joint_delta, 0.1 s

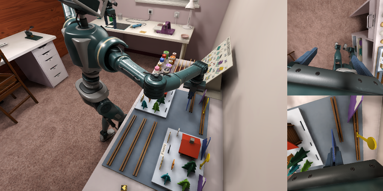R joints 80 98 -86 95 -89 84 -28, 322 -576 992, 0 -1 -100, 42 -91 1, 3. L joints -18 129 42 119 131 -86 49, 338 244 1201, 0 0 -100, 0 -100 0, 110. Torso joints 450. Base. Camera -296 -812 1601, 49 51 -71, 73 -69 0

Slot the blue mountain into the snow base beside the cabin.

R491475518580494509602498
